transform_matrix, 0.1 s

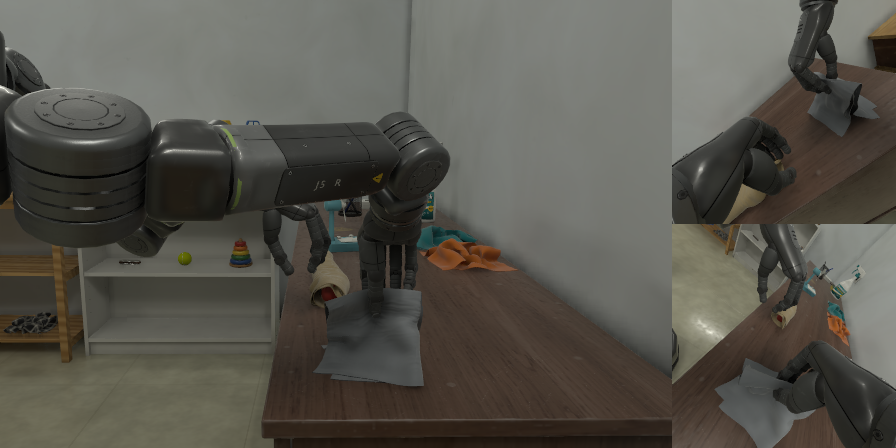R 593 2 881, 0 1 -100, -2 100 1, 0, tips 15 35 125, 21 50 125, 5 49 125, -12 47 122, -28 49 109. L 495 143 892, 17 -1 -98, -98 7 -17, 20, tips 15 -29 124, 21 -64 125, 4 -64 125, -13 -65 122, -28 -66 110. Base. Camera 519 -664 1108, 4 98 -18, 100 -3 1
right matrix: -1.000 -0.016 0.001 0.593 -0.016 1.000 0.011 0.002 -0.001 0.011 -1.000 0.881; gripper: 0.000; thumb: 0.015 0.035 0.125; index: 0.021 0.050 0.125; middle: 0.005 0.049 0.125; ring: -0.012 0.047 0.122; little: -0.028 0.049 0.109
left matrix: -0.067 -0.982 0.174 0.495 -0.998 0.066 -0.012 0.143 0.001 -0.175 -0.985 0.892; gripper: 0.020; thumb: 0.015 -0.029 0.124; index: 0.021 -0.064 0.125; middle: 0.004 -0.064 0.125; ring: -0.013 -0.065 0.122; little: -0.028 -0.066 0.110
base: 0.000 0.000 0.000

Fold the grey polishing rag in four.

right matrix: -1.000 -0.016 -0.008 0.593 -0.016 1.000 0.013 0.001 0.008 0.013 -1.000 0.899; thumb: 0.017 0.057 0.116; index: 0.019 0.036 0.119; middle: 0.004 0.044 0.123; little: -0.028 0.050 0.109
left matrix: -0.067 -0.982 0.174 0.495 -0.998 0.066 -0.013 0.143 0.001 -0.175 -0.985 0.892; little: -0.028 -0.067 0.110
